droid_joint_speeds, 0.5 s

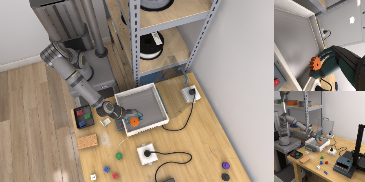R joints 26 25 46 110 40 30 -123, 476 217 850, 41 10 -91, -14 99 4, 45, tips 13 8 105, 17 65 106, 3 66 105. Torso joints 433. Camera 735 154 1821, -40 12 -91, 32 95 -1

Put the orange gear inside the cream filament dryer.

[-0.01, 0.28, 0.03, 0.08, -0.04, -0.18, -0.28, 0.62, 0.000, 0.000, 0.000, 0.000, 0.000, 0.000, 0.000, 0.000, 0.000, 0.000]
